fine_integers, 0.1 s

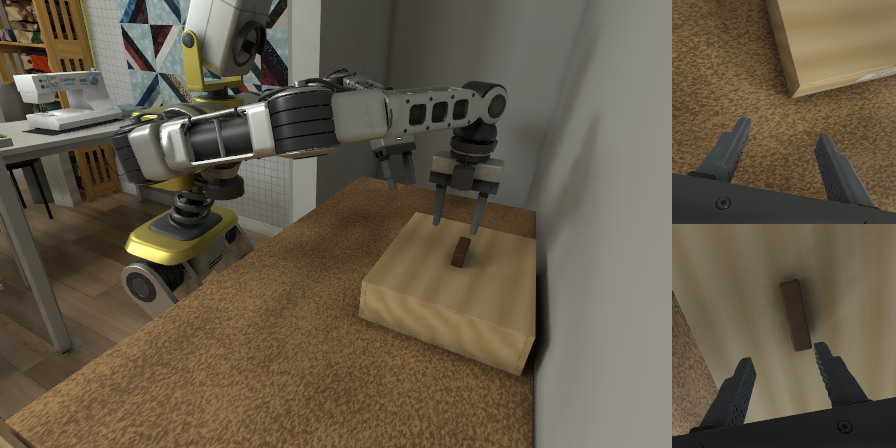R 557 -60 961, 0 0 -100, 99 -17 0, 56. L 426 198 934, 38 -27 -88, -58 -82 0, 61. Base. Camera 513 -694 1241, -25 86 -44, 95 30 5
55682,-5990,96133,23960,20264,51,5566,42647,19781,93443,27789,-8855,6919,6097,0,0,0

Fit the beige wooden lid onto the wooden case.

53353,-8015,97351,23984,20273,5,5566,42649,19794,93430,27795,-8850,6921,6097,-2,-3,0
